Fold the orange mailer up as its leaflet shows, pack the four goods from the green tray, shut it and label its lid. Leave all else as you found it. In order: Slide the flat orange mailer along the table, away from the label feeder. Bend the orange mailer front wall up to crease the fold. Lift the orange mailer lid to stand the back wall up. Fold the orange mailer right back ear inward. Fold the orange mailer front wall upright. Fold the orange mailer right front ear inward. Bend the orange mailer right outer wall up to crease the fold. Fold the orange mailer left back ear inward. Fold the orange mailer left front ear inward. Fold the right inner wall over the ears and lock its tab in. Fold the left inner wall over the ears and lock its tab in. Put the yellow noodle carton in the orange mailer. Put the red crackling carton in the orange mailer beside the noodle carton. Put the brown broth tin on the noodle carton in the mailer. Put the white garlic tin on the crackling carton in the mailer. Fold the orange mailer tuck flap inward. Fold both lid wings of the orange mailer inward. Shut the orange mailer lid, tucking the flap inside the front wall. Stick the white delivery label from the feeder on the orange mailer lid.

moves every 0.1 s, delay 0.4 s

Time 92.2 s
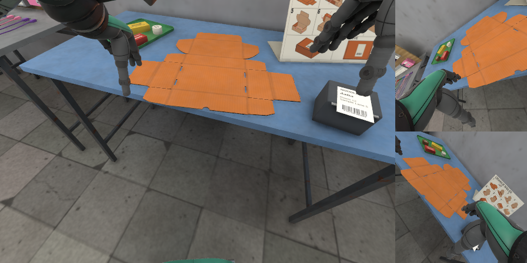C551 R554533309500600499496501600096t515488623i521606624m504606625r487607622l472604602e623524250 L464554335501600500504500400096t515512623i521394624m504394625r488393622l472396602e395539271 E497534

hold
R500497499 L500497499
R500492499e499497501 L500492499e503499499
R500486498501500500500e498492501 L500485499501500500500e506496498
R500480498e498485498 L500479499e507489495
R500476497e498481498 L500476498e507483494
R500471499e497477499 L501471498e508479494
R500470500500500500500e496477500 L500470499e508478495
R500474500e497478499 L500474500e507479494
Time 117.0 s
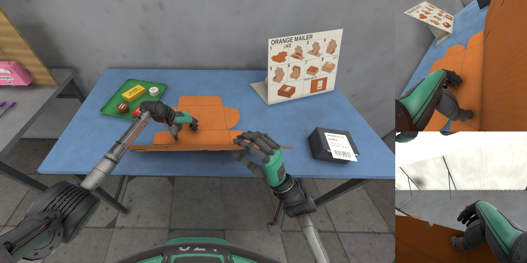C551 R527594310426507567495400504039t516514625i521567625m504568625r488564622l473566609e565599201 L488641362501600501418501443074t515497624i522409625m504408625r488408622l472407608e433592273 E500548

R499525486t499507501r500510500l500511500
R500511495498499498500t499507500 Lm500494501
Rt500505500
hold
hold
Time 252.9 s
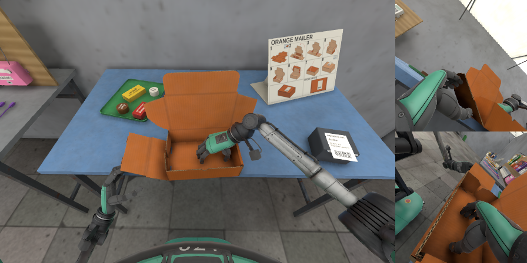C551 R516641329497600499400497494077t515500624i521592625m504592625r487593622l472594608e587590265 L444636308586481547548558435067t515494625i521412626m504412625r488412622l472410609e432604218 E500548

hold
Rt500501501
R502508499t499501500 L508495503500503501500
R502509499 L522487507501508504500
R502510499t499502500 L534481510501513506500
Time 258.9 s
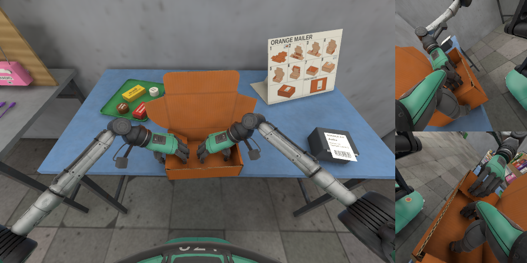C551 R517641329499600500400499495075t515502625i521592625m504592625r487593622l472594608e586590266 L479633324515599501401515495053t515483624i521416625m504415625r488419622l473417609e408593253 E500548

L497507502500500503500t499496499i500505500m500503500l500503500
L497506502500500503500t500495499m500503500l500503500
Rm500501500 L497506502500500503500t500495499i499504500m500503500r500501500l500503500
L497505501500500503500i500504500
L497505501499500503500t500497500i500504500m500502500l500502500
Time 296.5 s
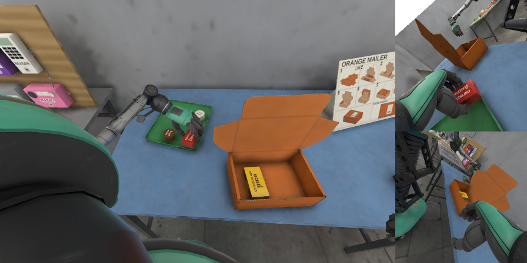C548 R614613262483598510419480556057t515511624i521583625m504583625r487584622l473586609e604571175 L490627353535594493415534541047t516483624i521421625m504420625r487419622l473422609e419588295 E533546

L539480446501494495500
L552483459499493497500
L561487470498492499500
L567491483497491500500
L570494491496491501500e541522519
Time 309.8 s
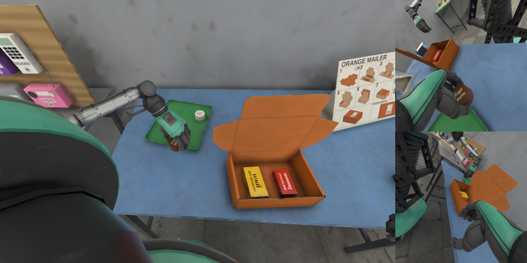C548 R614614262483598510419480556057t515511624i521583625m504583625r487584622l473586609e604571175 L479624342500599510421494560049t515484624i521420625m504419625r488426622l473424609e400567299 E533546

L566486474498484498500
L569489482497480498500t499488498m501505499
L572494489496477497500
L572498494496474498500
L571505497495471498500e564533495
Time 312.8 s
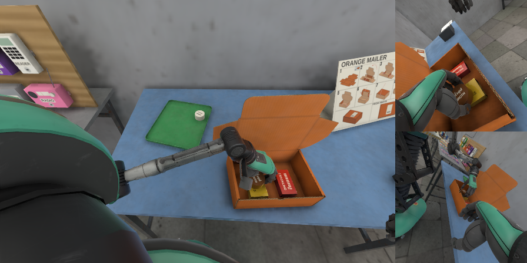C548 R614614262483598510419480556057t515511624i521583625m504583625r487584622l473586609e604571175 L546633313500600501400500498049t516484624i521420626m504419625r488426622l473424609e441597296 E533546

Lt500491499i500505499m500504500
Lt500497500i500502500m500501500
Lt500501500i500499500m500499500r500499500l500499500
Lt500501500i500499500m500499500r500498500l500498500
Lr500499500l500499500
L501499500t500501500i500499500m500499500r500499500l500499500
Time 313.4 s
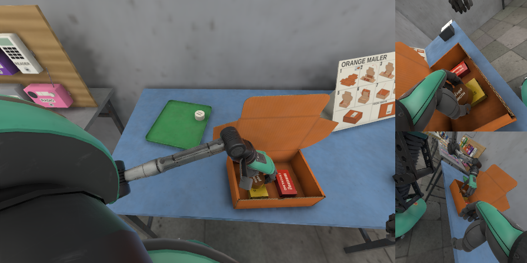C548 R614614262483598510419480556057t515511624i521583625m504583625r487584622l473586609e604571175 L546633313500600501400500498050t516484624i521420626m504419625r488426622l473424609e441597296 E533546

L501499500499500500500t500503500i500497500m500497500r500497500l500497500
Lt500509500i500493500m500493500r500488500l500488500
Lt500508500i500494500m500495500r500488500
Lt500505500m500498500
hold
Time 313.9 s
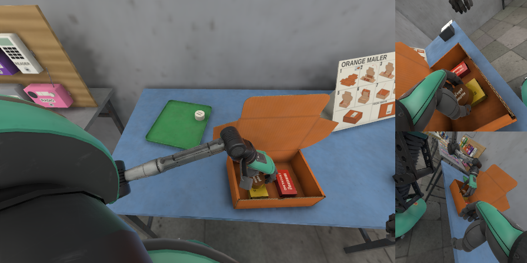C548 R614614262483598510419480556057t515511624i521583625m504583625r487584622l473586609e604571175 L546633313500600500400500498055t516487624i521418626m504417625r488424622l473422609e442597296 E533546

hold
L500488500
L500475500
L500460500
L497454500500500499500l500499500
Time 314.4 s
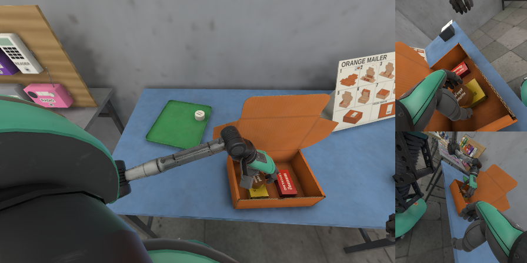C548 R614614262483598510419480556057t515511624i521583625m504583625r487584622l473586609e604571175 L546633313500600500400500498067t515494625i521412626m504413625r488412622l473410609e442597296 E533546

L480454499502502495500m500499500
L461458499503505491500t500501500r500499499
L447458501503507489500
L442454505503507489500i500499500m500499500r500498500l500498499e435474492
L442452512504507489500e438469488
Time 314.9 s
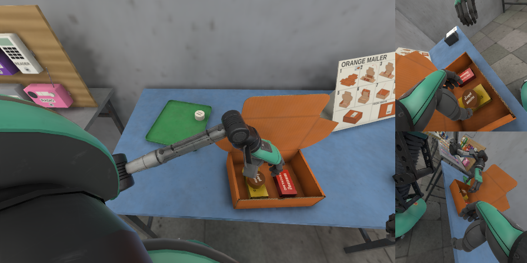C548 R614614262483598510419480556057t515511624i521583625m504583625r487584622l473586609e604571175 L544614313503600501400503499067t515494625i521412626m504413625r488412622l473410609e440594300 E533546

L445454519503506490500t500502500i500498500m500498500l500497499e446470483
L449460531502501491500e461479480
L453468544500495493500i500498500m500498500r500499500e478491481
L462485558497488495500l499498499e492498491
L473500567495483497500t500502500m500499500r500498500l499498499e501499503
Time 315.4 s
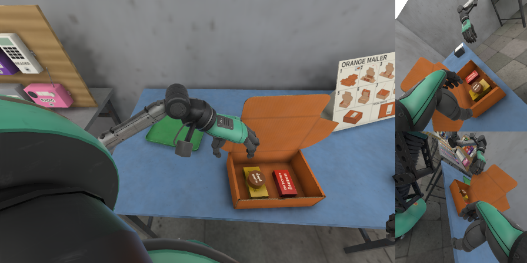C548 R614613262483598510419480556057t515511624i521583625m504583625r487584622l473586609e605571175 L517592318522597506403522511069t515495625i521411626m504411625r488410622l473412609e410582295 E533546

L484516571494479500500
L491525571493477502500i500499500m500499500
L497534569493476504500
L500539566493474505500i500498500m500499500r500499500
L502542564494472506500m500499500
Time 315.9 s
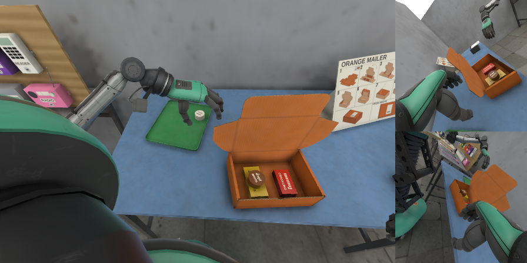C548 R614613262483598510419480556057t515511624i521583625m504583625r487584622l473586609e605571175 L501584342529595507405530494073t515497625i521409626m504409625r488409622l473410609e405580291 E533546

L502543563494471507500t500501500m500499500r500499500l499496498
L503545563494469509500m500499500
L503545562495467510500t500502500m500499500r500499500l499495498
L501542557496466511500m500499500
L499536548497468510500
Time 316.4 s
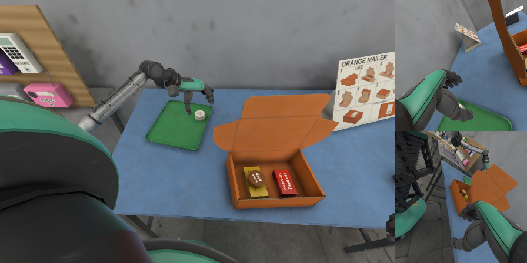C548 R614613262483598510419481556057t515511624i521583625m504583625r487584622l473586609e605571175 L500605378518598504417517446076t515498625i521408626m504408625r487407622l473410609e416580304 E533546

L499522530498479507500
L500509512500491504500
hold
hold
hold
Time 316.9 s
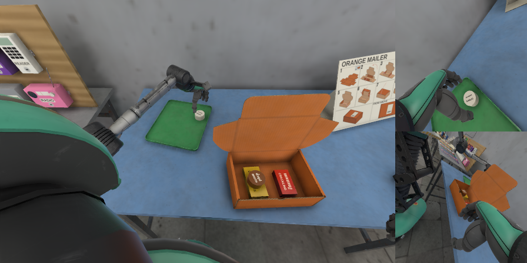C548 R614613262483598510419481556057t515511624i521583625m504583625r487584622l473586609e604571175 L500623402501600499453500412078t515500625i521407626m504407625r487407622l473408608e438582314 E533546

hold
hold
L500501500
hold
hold
hold
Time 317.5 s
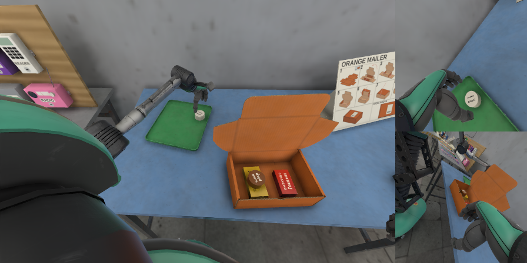C548 R614613262483598510419480556057t515511624i521583625m504583625r487584622l473586609e604571175 L500624403500600500454500411078t515500625i521407626m504407625r487406622l473408608e439582314 E533546

L501513499i500499500r500503500l499500500
L501525499t500495500i499501500m500501500r500504500l500501501
L500531498t500498500m500502500r500501500
L499526499t500496500i500503500m500505500r500504500l500502501
L499524499t499496500i500503500m500505500r500504500l500503501
L500521500i500503500m500505500
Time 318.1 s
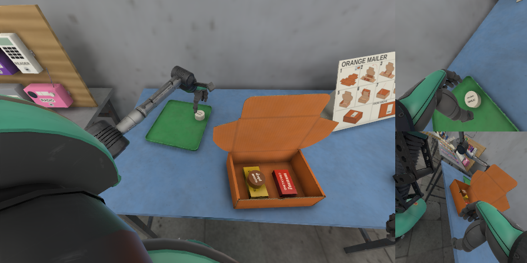C548 R614613262483598510419480556057t515511624i521583625m504583625r487584622l473586609e604571175 L501627403500600500454499411078t515500625i521407626m504407625r487408622l472409608e440583313 E533546

L500513500t500496500i500504500m500504500r500503500l500502500
Lt500497500
Lt500501500i500499500m500500499
Lt500496500i500501500m500502500r500502500l499499499
Lt500499500l499496499
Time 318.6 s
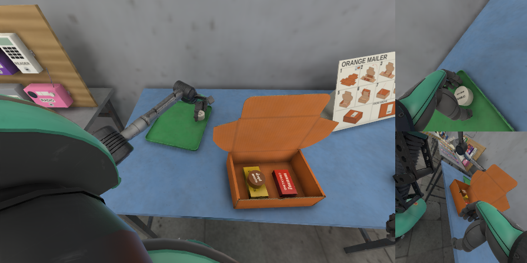C548 R614613262483598510419480556057t515511624i521583625m504583625r487584622l473586609e604571175 L501639402500600499454499411068t515494625i521411626m504412625r488413622l473413610e441585312 E533546

Lt500497500i500503500l499498499
Lt500499500i500499500l499497499
Lt500494500i500502500m500501500r500502500l500501499
Lt500499500i500501500m500502500l499495499
L500500500t500499500i500504500l499497498
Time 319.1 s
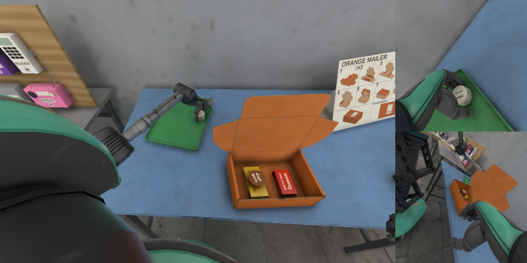C548 R614613262483598510419480556057t515511624i521583625m504583625r487584622l473586609e604571175 L500640403500600500454500411061t515491625i521413626m504416625r488416622l473415610e442585312 E533546

Lt500499500i500499500m500501500l499498498
Lt500494500i500501500m500501500r500502500l500503499
Lt500499500i500501500m500502500l500497499
Lt500499500i500504500l499500499
Li500504500l500501500
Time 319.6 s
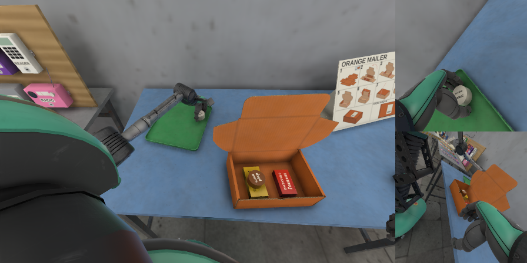C548 R614613262483598510419480556057t515511624i521583625m504583625r487584622l473586609e604571175 L500640403500600500454500411056t515488625i521416626m504418625r488418622l473415611e442585312 E533546

Lt500497500i500500499r500503500l500506500
Lt500492499i500501500m500502500
Lt500501500m500501500
Lt500497499i500504500m500502499
Lt501493499i500507499m500504499r500503500l500502500
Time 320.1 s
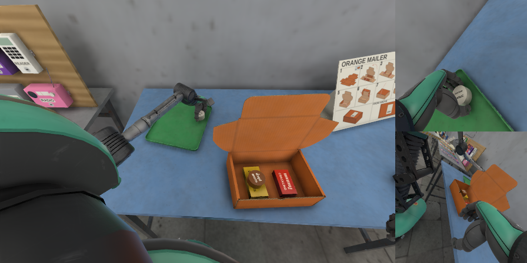C548 R614613262483598510419480556057t515511624i521583625m504583625r487584622l473586609e604571175 L500640403500600500454500411051t515486625i521419626m504420625r488419622l473417609e442585312 E533546

Lt501487498i500508499m500505499
Lr500504500l500504500
Li500506500m500505500r500504500l500505500
Lt500490498i500507499m500506499
Lr500503500
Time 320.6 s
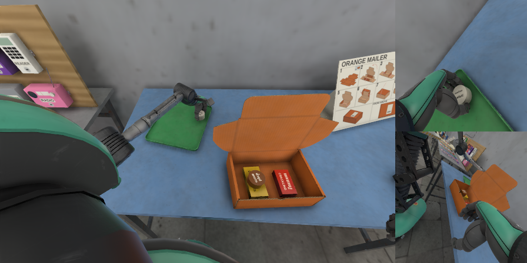C548 R614613262483598510419480556057t515511624i521583625m504583625r487584622l473586609e604571175 L500640403500600500454500411043t515480624i521423625m504422625r488424622l473421610e442585312 E533546

Lt500489498l500501500
hold
hold
hold
hold
hold
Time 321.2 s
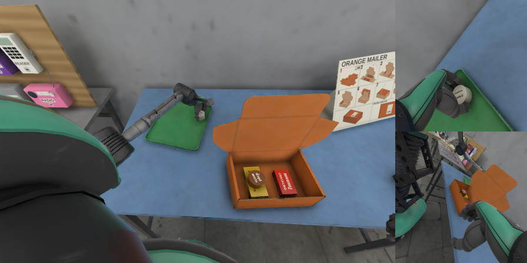C548 R614613262483598510419480556057t515511624i521583625m504583625r487584622l473586609e604571175 L500640403500600500454500411042t515480624i521424625m504423625r488429622l473426610e442585312 E533546

L500499500
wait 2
L500482500
L500464497
L499454484497501498500
L499456467493502497500
L498454455491503497500
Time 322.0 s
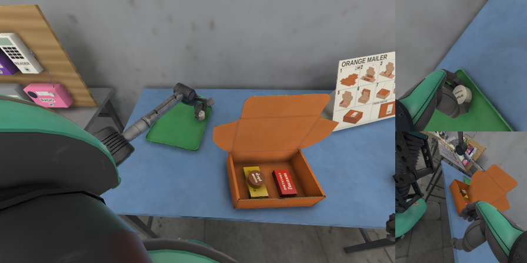C548 R614613262483598510419480556057t515511624i521583625m504583625r487584622l473586609e604571175 L500640402500600500454499411042t515480624i521424625m504423625r488429622l473426610e442585312 E533546

L498451449490503497500
L497450446490503497500
L497451445491503498500
L498453444492503498500
L499455442492502498500
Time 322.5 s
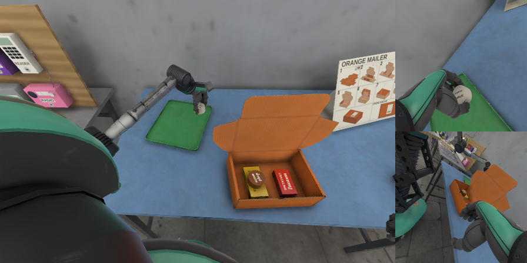C548 R614613262483598510419480556057t515511624i521583625m504583625r487584622l473586609e604571175 L500615386504599490451493413042t515480624i521424625m504423625r488429622l473426610e430583310 E533546

L502457440493502499500
L505460438494501499500
L511466437495500499500e497493504
L517472435495500499500e491479512
L527483436496499501500e497473521
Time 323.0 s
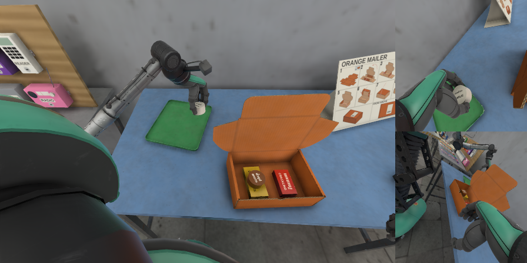C548 R614613262483598510419480556057t515511624i521583625m504583625r487584622l473586609e604571175 L499593361507598479448486416042t515480624i521424625m504423625r488429622l473426610e422581307 E533546

L536496439497498502500e514479526
L546511447500497502500e535494525
L553522456503496501500e549506521
L558530467505495501500e559515512
L560536476506495501500e562520503
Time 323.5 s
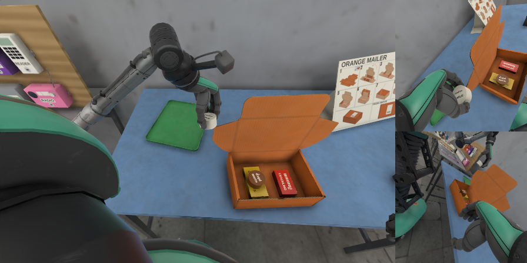C548 R614614262483598510419481556057t515511624i521583625m504583625r487584622l473586609e605571175 L510580326506596474449481416042t515480624i521424625m504423625r488429622l473426610e421573313 E533546

L561539484507495502500e561519496
L560541491508495502500e559515492
L561541497508494503500e557510489
L561542501509494503500e556507486
L561539505510494502500e556502484
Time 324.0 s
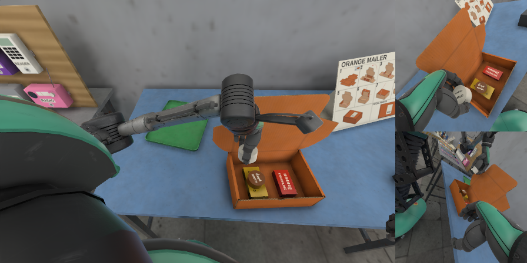C548 R614614262483598510419481556057t515511624i521583625m504583625r487584622l473586609e604571175 L538595310505598482456486411042t515480624i521424625m504423625r488429622l473426610e449579318 E533546

L556536508510494502500
L536533507
L514532503503498500500
L500533501
L498530501
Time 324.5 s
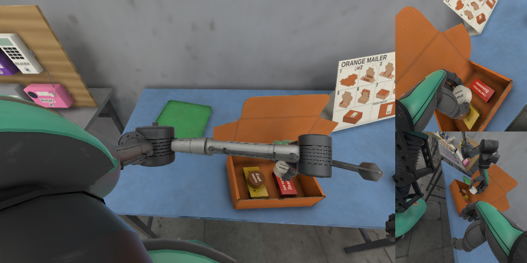C548 R614614262483598510419481556057t515511624i521583625m504583625r487584622l473586609e604571175 L565614311501600496465496406042t515480624i521424625m504423625r488429622l473426610e472582313 E533546

L498520501
hold
L500501500
hold
hold
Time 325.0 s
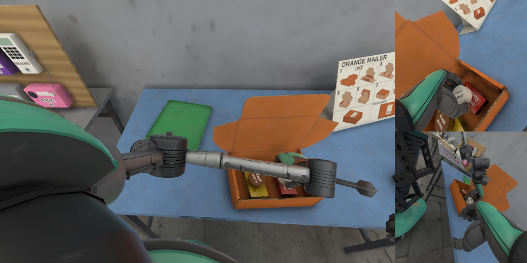C548 R614613262483598510419481556057t515511624i521583625m504583625r487584622l473586609e605571175 L571629312500600500468500405042t515480624i521424625m504423625r488429622l473426610e480584307 E533546

L500500500
L500503500
L500505500
L500506500
L500505500
L499505500
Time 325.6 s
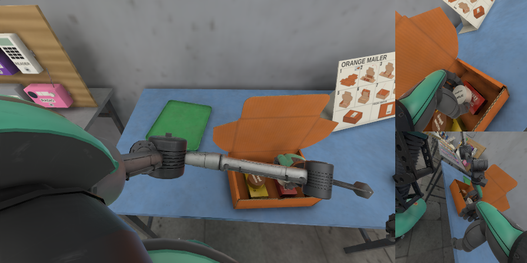C548 R614614262483598510419480556057t515511624i521583625m504583625r487584622l473586609e604571175 L571631312500600500468500405042t515480624i521424625m504423625r488429622l473426610e479585307 E533546

L499505500
L500506500
L500506500
L500499500
hold
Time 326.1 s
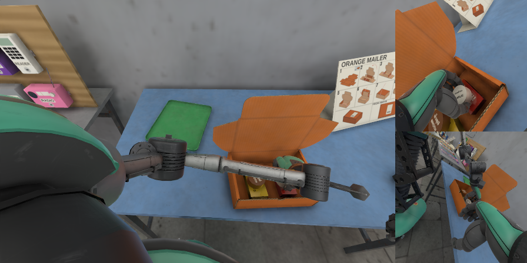C548 R614614262483598510419480556057t515511624i521583625m504583625r487584622l473586609e604571175 L571633312500600500468500405042t515480624i521424625m504423625r488429622l473426610e479586306 E533546

hold
hold
L499499500
hold
hold
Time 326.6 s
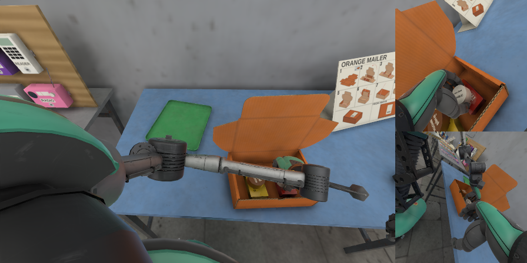C548 R614614262483598510419480556057t515511624i521583625m504583625r487584622l473586609e604571175 L571634312500600500468500405042t515480624i521424625m504423625r488429622l473426610e479586306 E533546

hold
Lt500494499i499503500m501503499
Lt499500500i500501500m500501500
Lt500501500i500499500m500499500r500499500l500499500
Lt500502500i500498500m500498500r500498500l500498500
Lm500498500r500497500l500497500
hold
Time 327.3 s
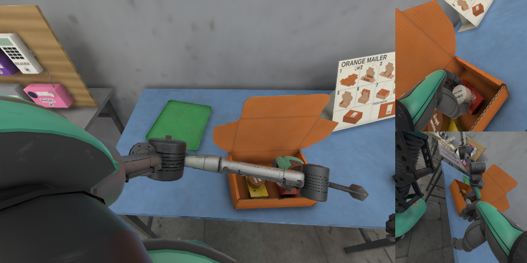C548 R614614262483598510419480556057t515511624i521583625m504583625r487584622l473586609e604571175 L571634312500600500468500405043t515481624i521424625m504422625r488429622l473426610e478586306 E533546

Lt500504500i500497500m500497500r500495500l500495500
Lt500505500m500498500r500491500l500493500
hold
Ll500496500
Lt501504500i500496500m500497500r500496500l500495500
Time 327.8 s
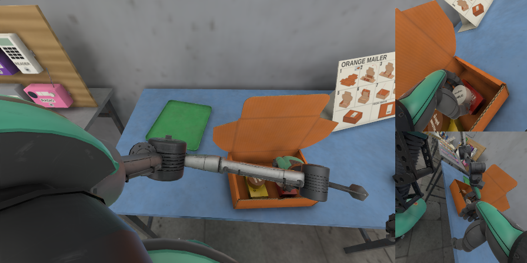C548 R614614262483598510419480556057t515511624i521583625m504583625r487584622l473586609e604571175 L571633312500600500468500405047t515483624i521421625m504420625r488425622l473423610e479586306 E533546

L499499500
hold
hold
hold
hold
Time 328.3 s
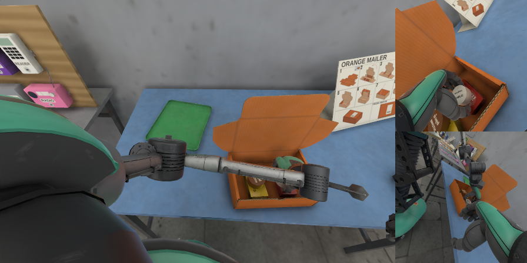C548 R614614262483598510419480556057t515511624i521583625m504583625r487584622l473586609e604571175 L571633312500600500468500405058t515489624i521417625m504417625r488416622l473413610e478586306 E533546

L500488500
L500474500
L500459500
L500451500e507487510
L500443499e510483511
L501443500e512482510
L500462500
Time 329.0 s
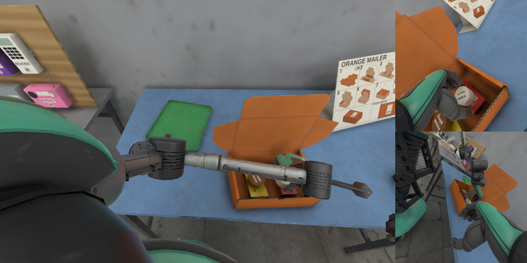C548 R614614262483598510419480556057t515511624i521583625m504583625r487584622l473586609e604571175 L571629312500600500468500405060t515490624i521416625m504416625r488415622l473413610e479585307 E533546

L500485500
hold
hold
hold
B500499502
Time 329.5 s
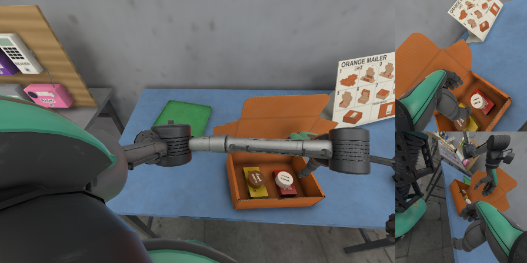C548 R614614262483598510419480556057t515511624i521583625m504583625r487584622l473586609e604571175 L571604312500600500468500405060t515490624i521416625m504416625r488415622l473413610e483578311 E533546

B499494507
B497487515
B495480523
B494474531
B493467538
B492462545
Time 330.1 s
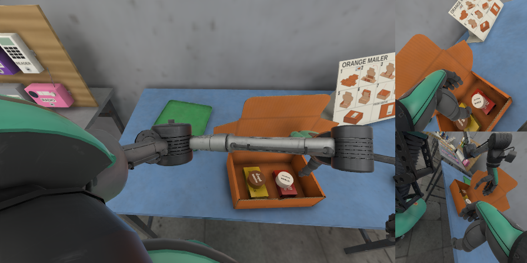C548 R614613262483598509419481556057t515511624i521583625m504583625r487584622l473586609e606571174 L571604312500600500468500405060t515490624i521416625m504416625r488415622l473413610e484578310 E533546

B492458550
B492454554
B491451557
B490449559
B490449560
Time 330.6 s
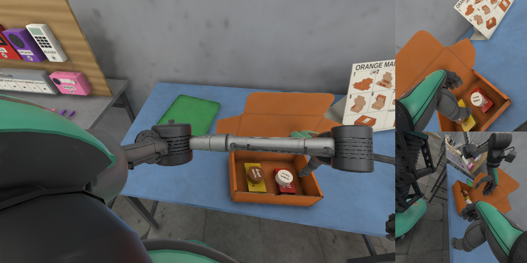C548 R614614262483598510419481556057t515511624i521583625m504583625r487584622l473586609e605571175 L571604312500600500468500405060t515490624i521416625m504416625r488415622l473413610e483578311 E533546

B491449560
B491451559
B491453556
B492456551
B492460546
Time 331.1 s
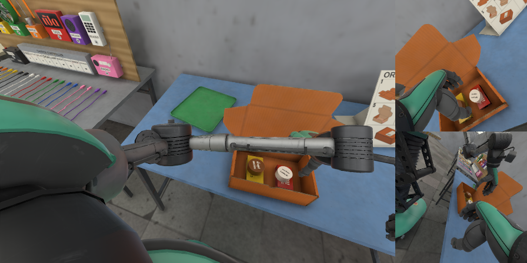C548 R614614263483598510419480556057t515511624i521583625m504583625r487584622l473586609e607571176 L571604312500600500468500405060t515490624i521416625m504416625r488415622l473413610e483578309 E533546

B493466541
B494472534
B495478527
B496484518
B498491511
